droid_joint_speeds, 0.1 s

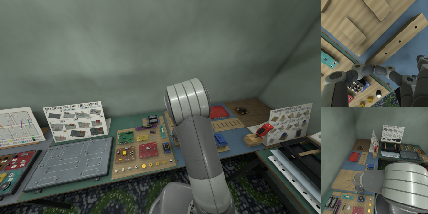R joints -44 32 -32 125 24 36 94, 472 119 47, 0 0 -100, -43 -90 0, 1, tips 0 -15 158, 30 112 167, 0 10 160, -30 111 168. Torso joints 755. Base. Camera 21 173 824, 72 14 -68, 20 -98 0

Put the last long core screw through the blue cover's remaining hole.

[-0.02, -0.02, -0.02, 0.00, -0.02, 0.02, 0.01, 1.00, 0.000, 0.000, 0.000, 0.000, -0.025, 0.018, 0.000, 0.000, 0.000, 0.000, -0.010, 0.005, 0.000, 0.000, 0.000, 0.00]
